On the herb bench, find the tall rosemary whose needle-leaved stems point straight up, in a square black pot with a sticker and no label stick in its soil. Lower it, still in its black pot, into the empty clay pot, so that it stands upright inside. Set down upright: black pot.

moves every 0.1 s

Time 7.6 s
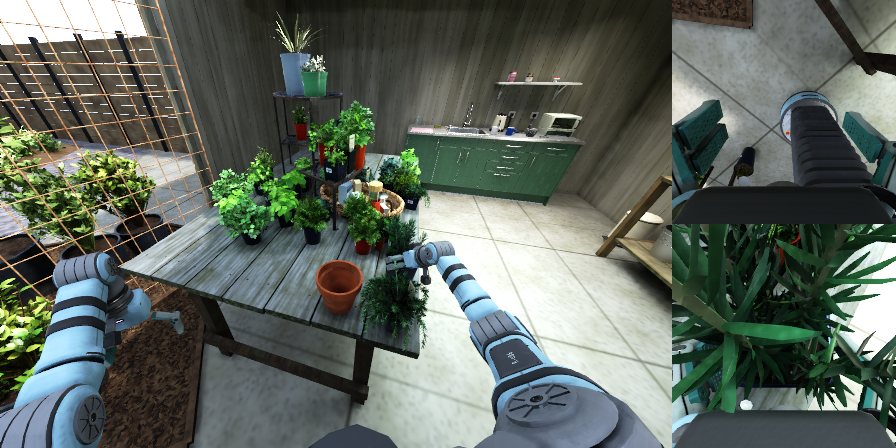C533 R562644402486575565598500521106e574602305 L388630322500600500589500545120e415584269

hold
hold
hold
hold
hold
hold
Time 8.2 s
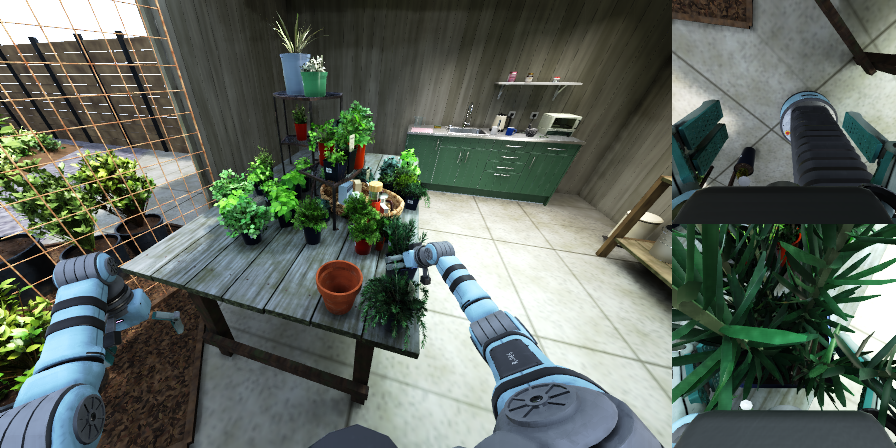C533 R561644402486574565598500521105e574602305 L388630322500600500589500545120e415584269

R501500500500501500481
hold
hold
hold
R500501500500501500500
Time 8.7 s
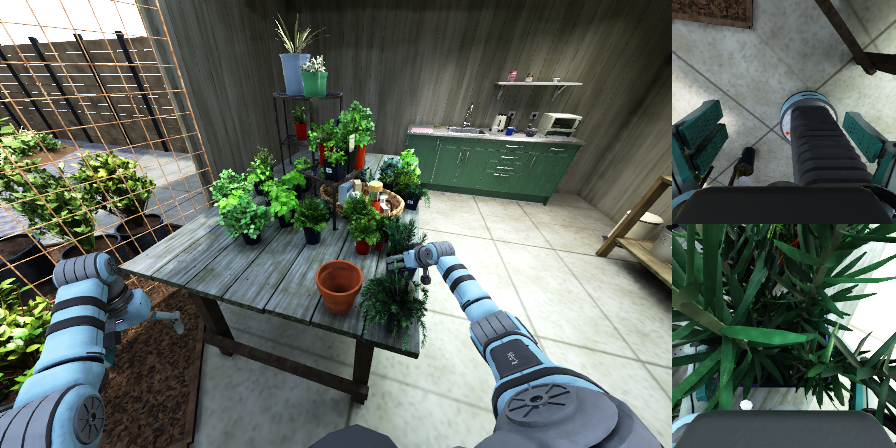C533 R562644403486574565598500520089e574602305 L388630322500600500589500545120e415584270

hold
R500501500500501500497
hold
hold
R499488501500500499500
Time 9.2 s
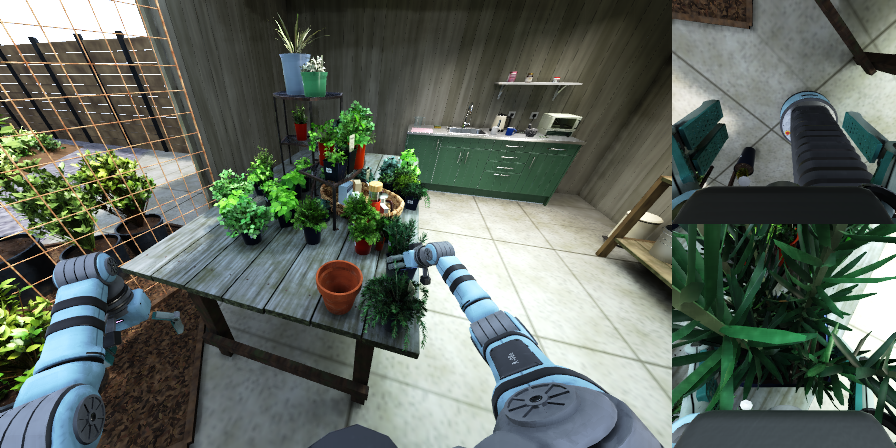C533 R562644402487574566598500520089e574602305 L388630322500600500589500545120e415584270

R498475500
R494460499501499500500
R490451495501498500500
R486446493500497500500
R484447493500497500500
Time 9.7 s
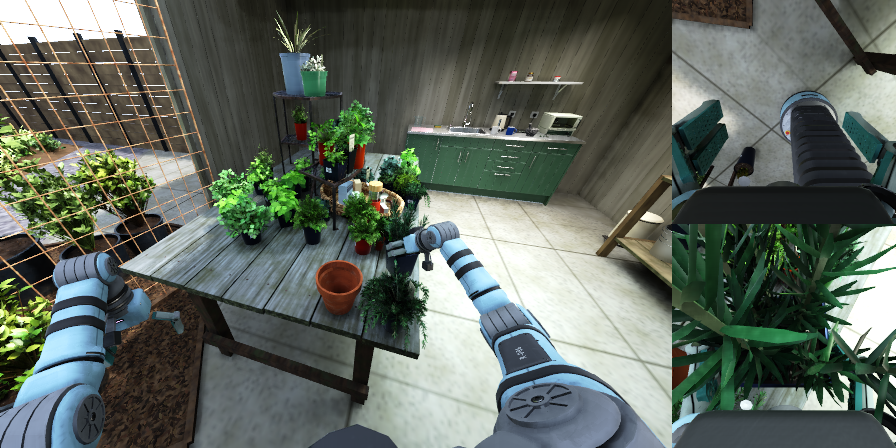C533 R558625401486575565598499522088e578597306 L388630322500600500589500545120e415583269

R478449491501496500500
R472455489501496501500
R464465486500495501500
R456475482500493501500
R451485480500493500500
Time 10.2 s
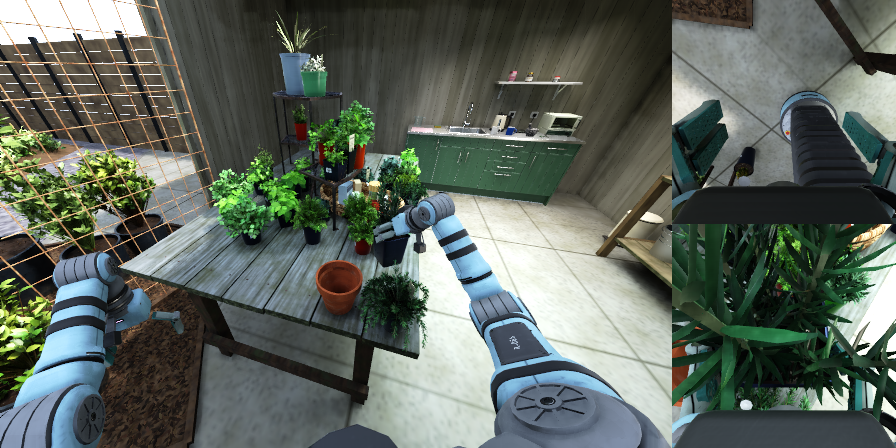C533 R544606395482575564596499528088e573595311 L388630322500600500589500545120e415584269

R450493479501493500500
R448496478500493501500
R448498478500493501500
R449498479500494501500
R451498479500494501500
